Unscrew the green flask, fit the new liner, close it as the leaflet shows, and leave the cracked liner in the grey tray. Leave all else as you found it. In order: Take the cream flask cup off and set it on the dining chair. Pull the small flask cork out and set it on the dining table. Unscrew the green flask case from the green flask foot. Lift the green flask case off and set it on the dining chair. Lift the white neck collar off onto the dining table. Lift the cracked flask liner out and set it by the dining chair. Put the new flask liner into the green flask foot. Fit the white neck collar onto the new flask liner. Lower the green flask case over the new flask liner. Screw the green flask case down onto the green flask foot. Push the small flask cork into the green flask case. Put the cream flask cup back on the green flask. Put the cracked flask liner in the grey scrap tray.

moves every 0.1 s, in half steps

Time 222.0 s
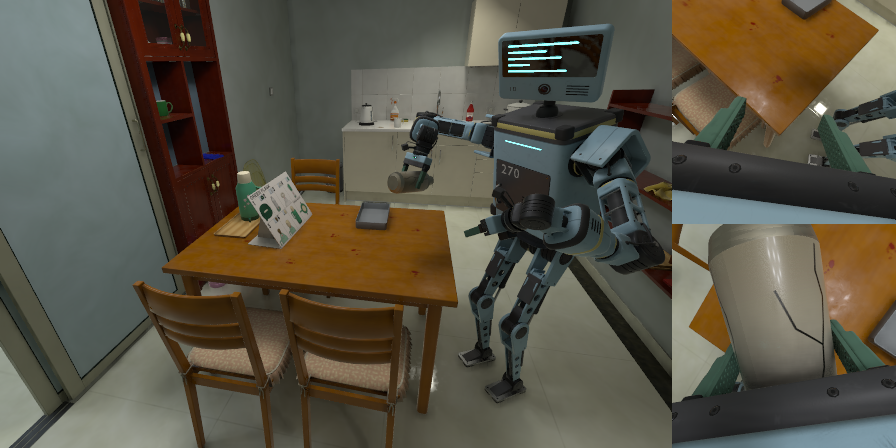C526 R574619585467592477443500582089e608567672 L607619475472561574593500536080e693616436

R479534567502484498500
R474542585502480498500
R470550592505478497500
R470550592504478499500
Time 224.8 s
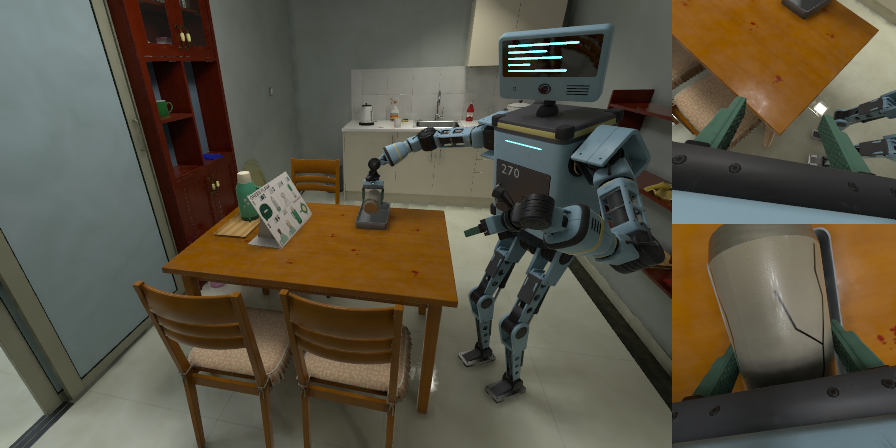C526 R545677674495597475402500520089e618590683 L607619475472562574593501536080e693616436

R502532500
R500544500
R500550498
R500546498500502502500
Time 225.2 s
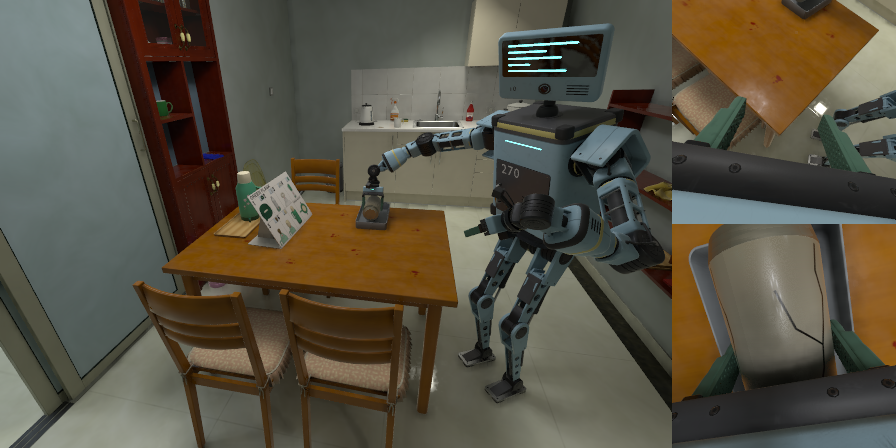C526 R545687674495597475402500520089e615596679 L607619475472562574593500536080e693616436

R500536498
R500528500
R500520502
R502518500
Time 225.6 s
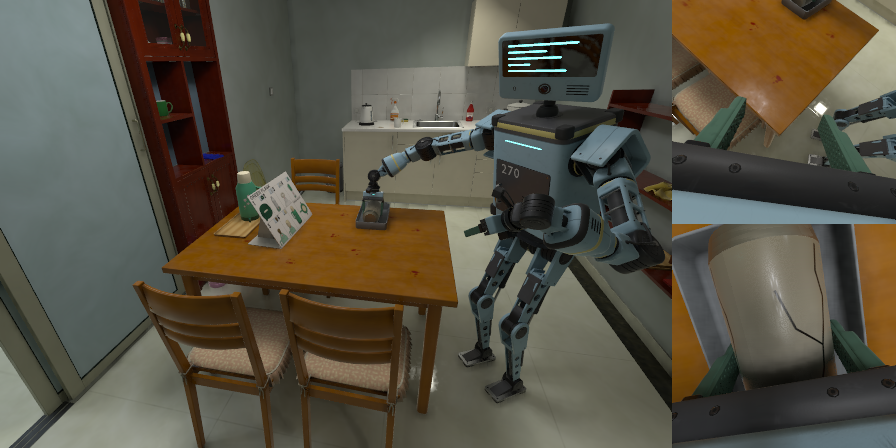C526 R545693674494597475402500520089e614601676 L607619475472562574593501536080e693616436

R500512500
R500506500
R500506500
hold
hold
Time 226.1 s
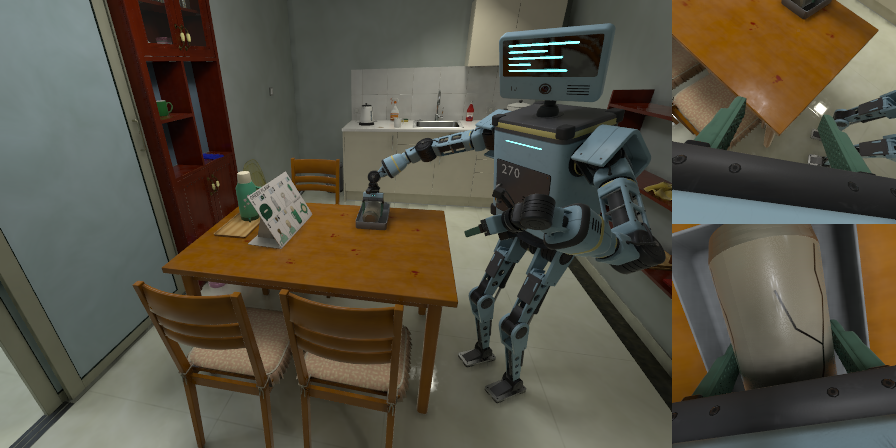C526 R545694674494597475402500521089e614602675 L607619475472561574593501536080e693616436

R500508500500498500517
hold
hold
hold
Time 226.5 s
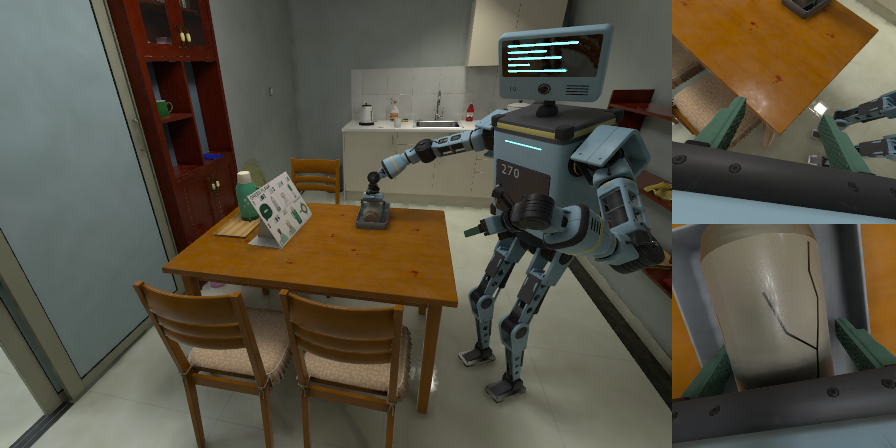C526 R545695674495597474402500520106e613603674 L606619475472562574593500536080e693616436

R502486502
R503468507
R504446515
R505426519
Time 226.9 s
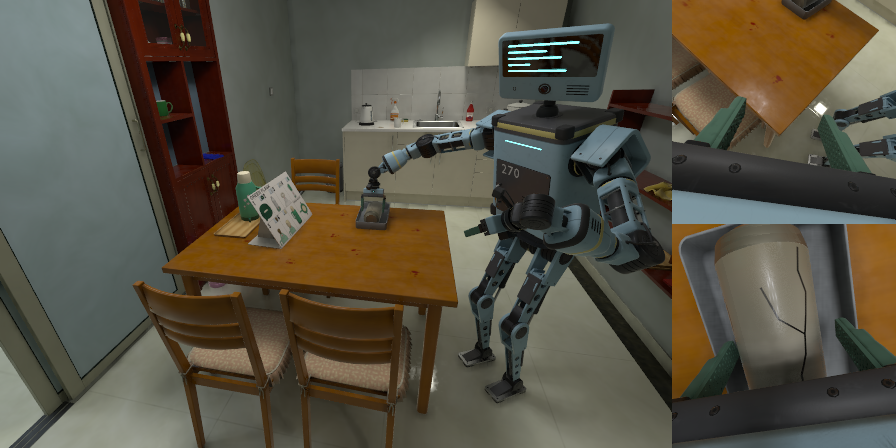C526 R546686676494597475402499520106e616598679 L607619475472561574593501536080e693616436

R512412512498508500500
R525412496494518501500
R536412482491526503500
R544412469489532502500
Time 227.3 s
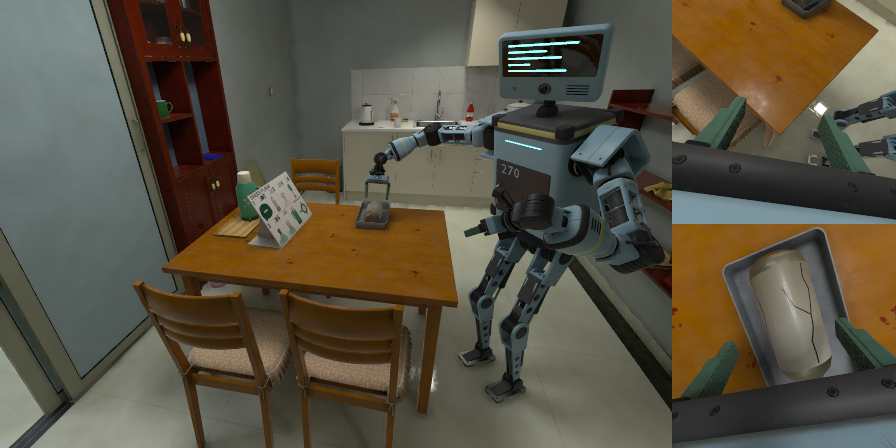C526 R552667674489595472406499535106e627586692 L607619475472561574593500536080e693616436

R544418465489532504500
R540428466489530504500
R533444473491524503500
R521462483494516501500
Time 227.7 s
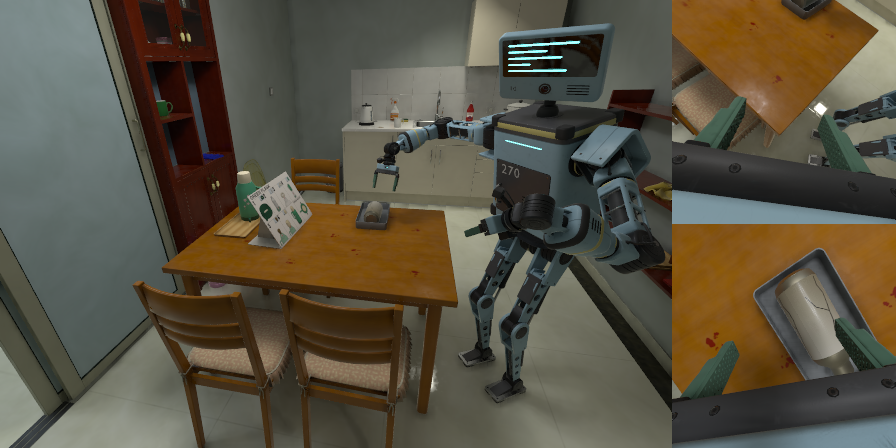C526 R560652668479593469415499553106e642580702 L607619475472561574593501536080e693616436

R510480491496508499500
R503494496
hold
hold
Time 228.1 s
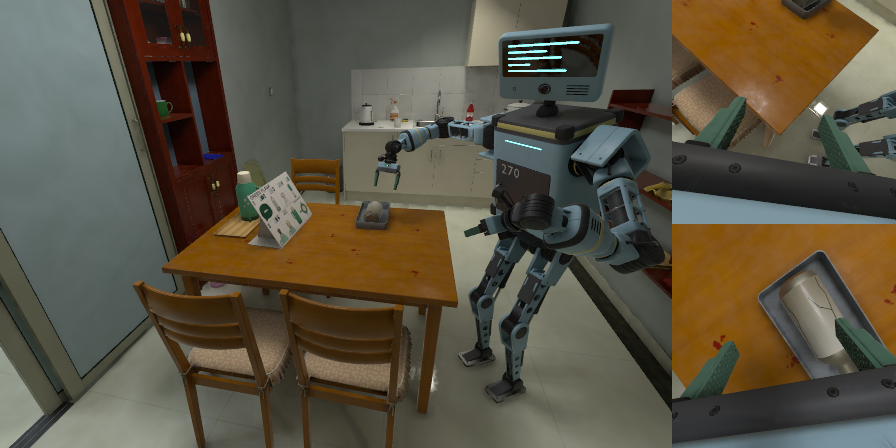C526 R560651667479593469417500555106e644579703 L607619475472561574593500536080e693616436

hold
hold
R500500500
hold
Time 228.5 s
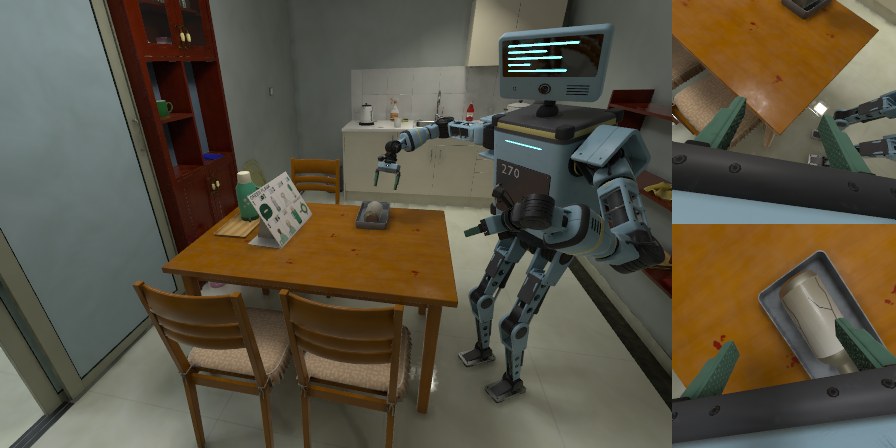C526 R560651667479593469417500555106e644579703 L607619475472562574593501536080e693616436

hold
hold
hold
hold
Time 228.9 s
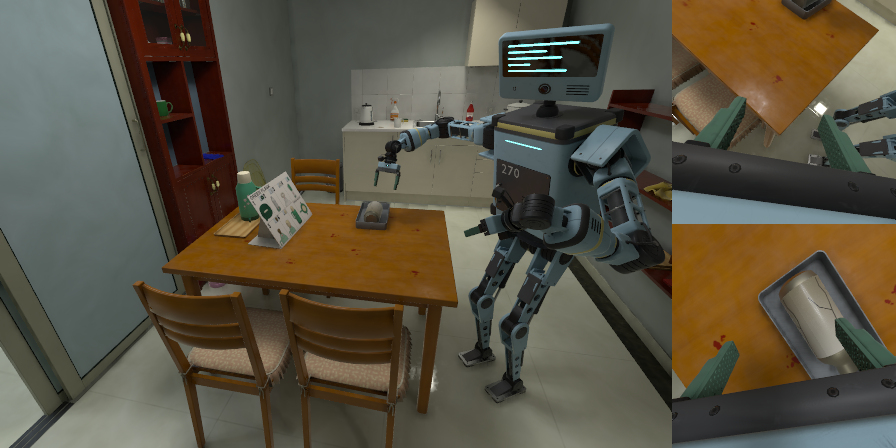C526 R560651667479593469417500555106e644579703 L607619475472562574593501536080e693616436

done
